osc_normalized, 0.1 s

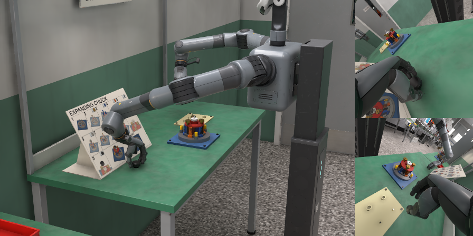R 609 -239 172, 0 0 -100, -35 94 0, 28, tips 17 25 123, 26 69 125, 6 70 124, -13 40 66. L 518 369 22, 0 -1 -100, 26 97 -1, 43, tips 17 -17 123, 26 -76 125, 6 -76 125, -13 -40 67. Base. Camera -498 1934 813, 44 -84 -31, -89 -46 0

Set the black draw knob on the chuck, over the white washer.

[0.000, 0.000, 0.000, 0.000, 0.000, 0.000, 0.41, 0.000, 0.000, 0.000, 0.000, 0.000, 0.000, 0.000, 0.000, 0.000, 0.000, 0.000, 0.000, 0.000, 0.000, 0.000, 0.000, 0.000, 0.000, 0.27, 0.000, -0.006, 0.000, -0.001, 0.016, 0.000, 0.000, 0.016, 0.000, 0.000, 0.000, 0.000, 0.000, 0.000, 0.000]
